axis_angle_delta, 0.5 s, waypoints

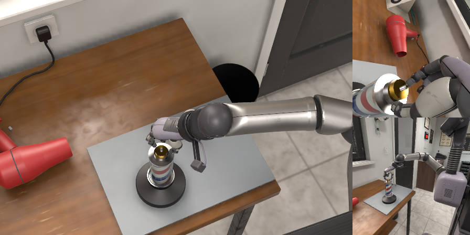R 508 75 213, 3 3 -100, 74 67 5, 18, tips 13 18 104, 13 60 105, 5 37 62, -8 33 55. Base. Camera 12 345 1367, 42 -25 -87, -47 -88 3

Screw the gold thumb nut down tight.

position: -0.4 0.7 0.1; rotation: 0.01 -0.13 -0.99 1.8; gripper: 1.9; thumb: 0.0 0.0 0.0; index: 0.0 0.2 0.0; middle: 0.0 0.0 0.1; ring: 0.0 0.0 0.1
